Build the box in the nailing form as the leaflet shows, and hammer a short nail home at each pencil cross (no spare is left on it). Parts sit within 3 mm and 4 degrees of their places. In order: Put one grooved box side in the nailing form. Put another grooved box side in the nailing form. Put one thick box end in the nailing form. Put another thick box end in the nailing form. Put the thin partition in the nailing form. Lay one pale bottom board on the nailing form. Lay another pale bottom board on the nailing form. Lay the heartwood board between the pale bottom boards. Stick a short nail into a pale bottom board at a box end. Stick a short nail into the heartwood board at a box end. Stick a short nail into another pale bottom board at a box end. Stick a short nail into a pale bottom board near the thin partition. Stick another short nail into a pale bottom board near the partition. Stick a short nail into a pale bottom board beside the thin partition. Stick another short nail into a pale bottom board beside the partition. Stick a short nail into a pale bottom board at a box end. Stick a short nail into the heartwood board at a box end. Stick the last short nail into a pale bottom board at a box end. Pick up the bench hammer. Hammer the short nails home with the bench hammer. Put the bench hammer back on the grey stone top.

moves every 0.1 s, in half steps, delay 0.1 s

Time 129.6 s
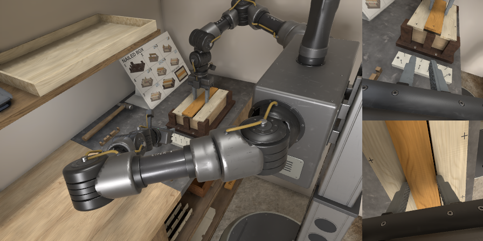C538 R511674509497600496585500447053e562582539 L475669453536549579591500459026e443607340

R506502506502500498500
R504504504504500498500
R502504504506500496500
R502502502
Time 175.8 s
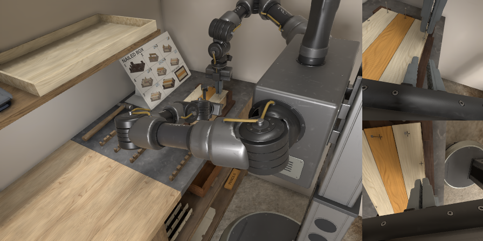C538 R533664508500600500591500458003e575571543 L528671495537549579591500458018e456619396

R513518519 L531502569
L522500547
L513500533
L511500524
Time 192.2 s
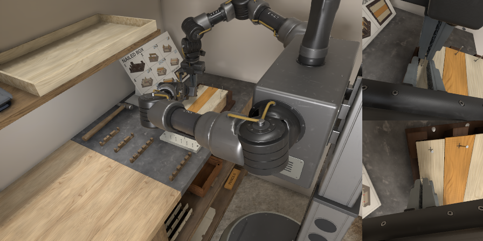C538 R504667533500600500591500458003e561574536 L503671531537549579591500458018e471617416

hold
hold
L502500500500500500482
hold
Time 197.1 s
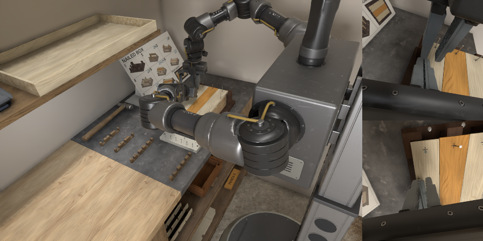C538 R506666531499600500591501457014e563574538 L503672531537548579591500458001e471618416

R500500500
hold
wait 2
L500504500498500500517
R500500500
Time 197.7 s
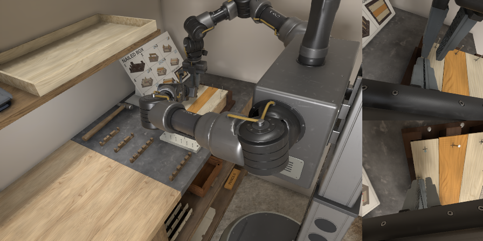C538 R506666531499600500591501458014e563573537 L503672531537548579591500458001e471618416

R500498500
hold
hold
hold
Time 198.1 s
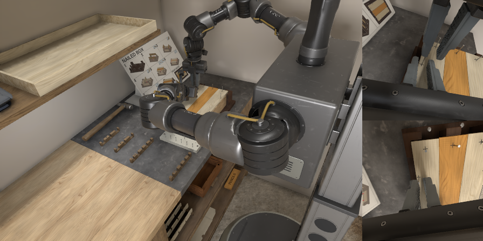C538 R506665531499600500591501458014e563573537 L503672531537549579591499458018e471618417

hold
R500500500
R500498500 L500500500
R500496500
R500496500 L498498498
R500496500 L493494484
R500496498 L485490467
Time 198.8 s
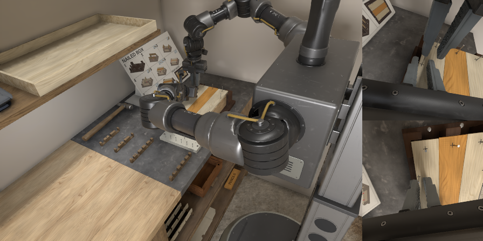C538 R506665531499600500591501458014e563573537 L503672531537549579591499458018e471618416

R494492490 L469490437
R485488475 L454492414
R468488447 L445494396
R452494420502500498500e442492459 L443494392
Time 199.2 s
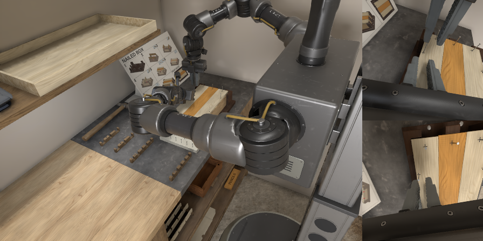C538 R505663530499600500590501457014e562572537 L498671521537549579591499458018e462616407

R442500404e430494447 L445496392
R440500403 L445498394
R442500404502500500500 L445500394e455482396
R442500404 L445500394e461482396
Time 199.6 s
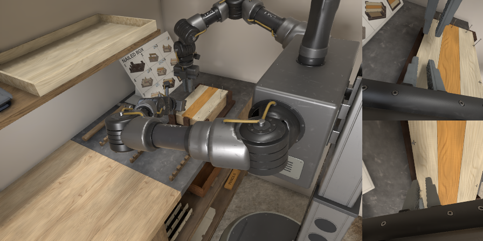C538 R495663513500600501590500457014e550571528 L488670501537549579591500458018e450614387

R442498404502500500500 L445498394e467480393
R442500402502500498500 L445498392500500500500
R442500402 L445496394
R442500402502500500500 L445498394
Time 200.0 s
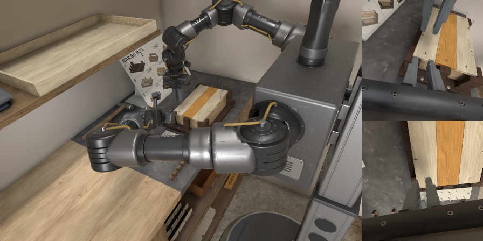C538 R484663495501600502590500457014e537572514 L477669480537549579591500458018e444610367

R442500404502500500500 L445498396
R444504408 L447498398
R453526422502500500500 L456498416e502482420
R463554442 L467500435
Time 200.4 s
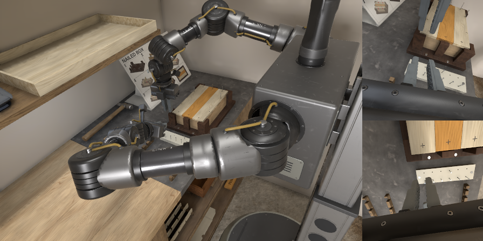C538 R473663476502600504590500457014e526575496 L467669460536548580591500458018e442608346

R481580469 L483500467
R494592492
R500586502e490556492
R500574502e494544494
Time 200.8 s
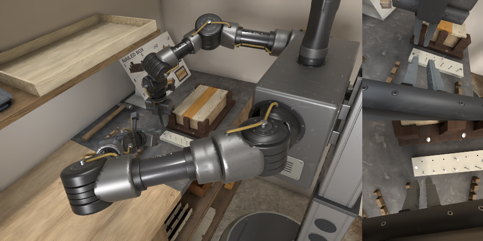C538 R468676468502600504590500457014e520585486 L462669451537548579591500458018e443606338

R500552500
R500532500
hold
hold
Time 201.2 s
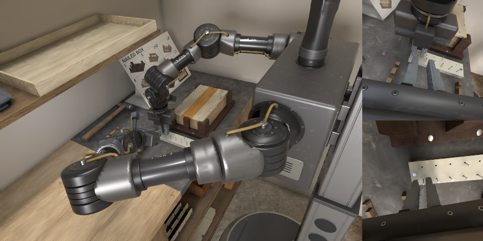C538 R468687468502600504590500457014e519592485 L462669451537548579591500458018e443607338

hold
hold
hold
R500500500500500500486
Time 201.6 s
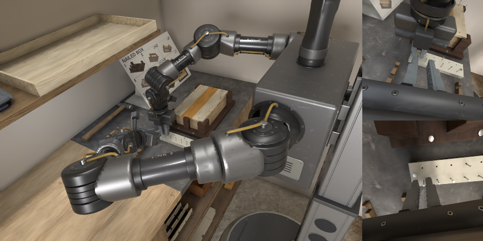C538 R468688468502600504590500457014e519592486 L462669451537549579591500458018e443607338

L500500500
hold
hold
hold
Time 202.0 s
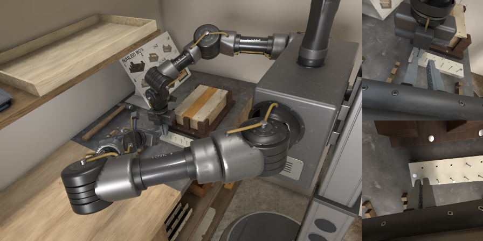C538 R468688468502600504590500457003e519592486 L462669451537549579591500458018e443607338

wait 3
R500488500 L502500502
R500474500 L502500504
R500442498498498500500
R502418500496498502500
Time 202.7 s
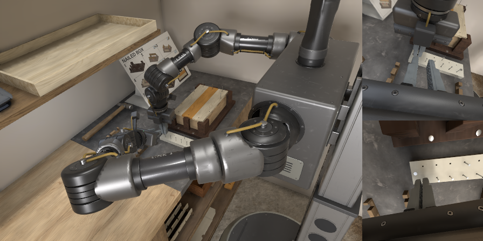C538 R467685468502600504590500457003e519591486 L462669452537549579591500458018e443607339

R502396506494500502500 L504500506
R511398516492500502500 L509500520
R526428547 L524500551
R542466580 L538502582
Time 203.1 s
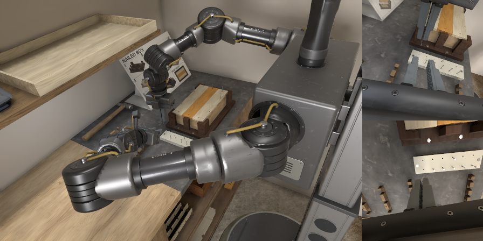C538 R468666470500600500591501458003e523579491 L463669454537548579591500458018e443607340

R553492602e550478592 L549504602e498512598
R555500606e554484590 L551506610e505512606
R555500604e558486584 L551504610e511512610
R554500600500500500500e557494578 L553504610502500502500e517516611
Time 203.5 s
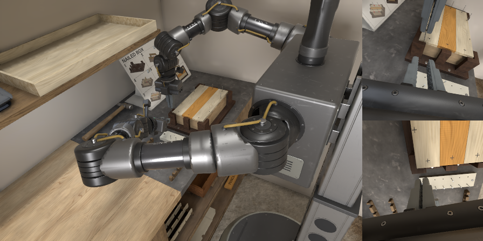C538 R478664489500600499591500458003e532574507 L472670473537549579591499458018e443609357

R550504594e555496568 L555502612
R544510582 L553502612
R526516553 L544502594
R511516522 L533502571
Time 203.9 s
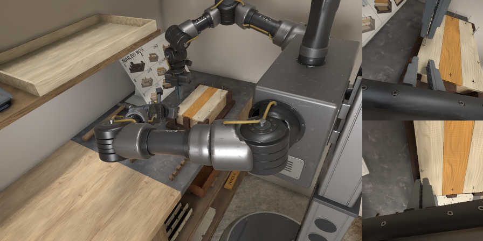C538 R487665506499600499591500458003e542573521 L482670495537548579590500457018e447612379

R500510500 L520502545
L515500533
L511500524
L511500520
